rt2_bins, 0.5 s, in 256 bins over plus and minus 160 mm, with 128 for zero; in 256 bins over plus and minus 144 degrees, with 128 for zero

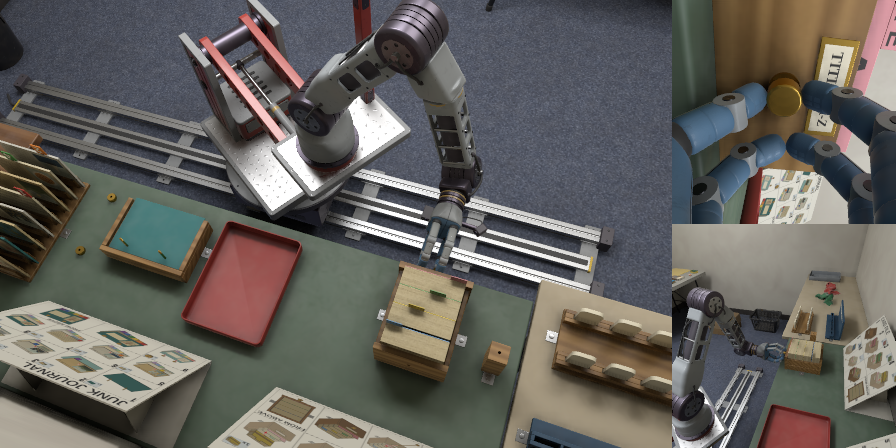R 820 -69 49, 55 -83 0, 11 8 99, 20, tips 18 -17 146, 18 18 147, -18 9 144, -18 -7 143. Base. Camera 1142 -422 1197, -41 20 -89, 58 81 -9

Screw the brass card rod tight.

0 137 134 139 85 171 108 192 128 123 128 128 133 128 128 138 129 128 117 131 128 128 128
